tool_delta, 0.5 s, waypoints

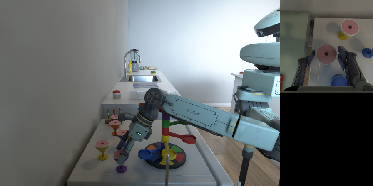R -64 375 561, -50 86 -1, -1 1 100, 70. Base. Camera 1292, 0 25 97, 100 0 0

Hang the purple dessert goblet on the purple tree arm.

R500500500500500500481 B500500500
